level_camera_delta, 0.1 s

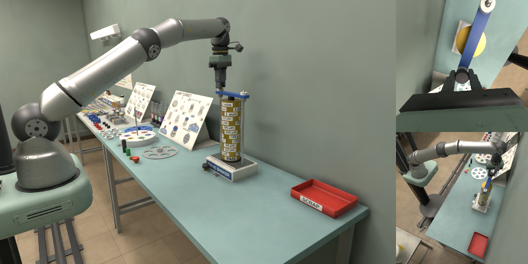R 91 133 1104, 0 100 0, -55 0 -83, 31. Base. Camera 500, -1 29 96, 100 3 0

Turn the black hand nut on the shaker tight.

R499500501500551500470
